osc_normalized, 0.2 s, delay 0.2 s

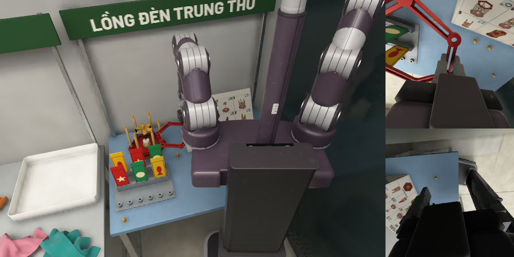R 260 -311 383, 0 0 -100, -93 -38 0, 94. L 382 259 212, 0 -1 -100, 41 -91 1, 16. Base. Camera -590 164 1140, 72 6 -69, 4 -100 -5

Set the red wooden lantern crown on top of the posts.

[0.001, 0.002, 0.000, 0.000, 0.000, 0.000, -1.00, 0.080, 0.263, 0.004, -0.002, 0.003, -0.227, 1.00, 0.000, 0.000, 0.000]
